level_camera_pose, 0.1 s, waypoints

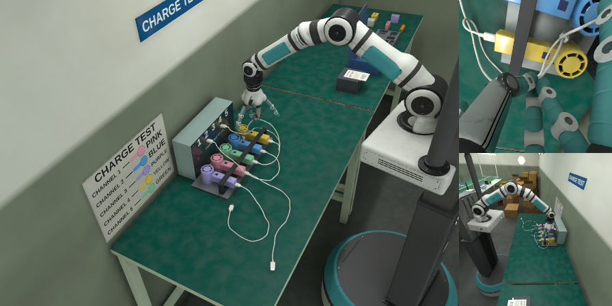R 33 1077 1479, 0 100 0, -37 0 93, 0, tips 0 -9 148, 94 -30 144, 6 2 150, -5 2 149, -95 -31 142. Base. Camera 1218, -5 65 76, 100 7 0
R508769620500600500463500593000t500500500i500500500m500500500r500500500l500500500 B500500500

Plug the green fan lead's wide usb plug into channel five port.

R506766620499600500464500593008t500515491i500500499m488488491r510491493l504501501
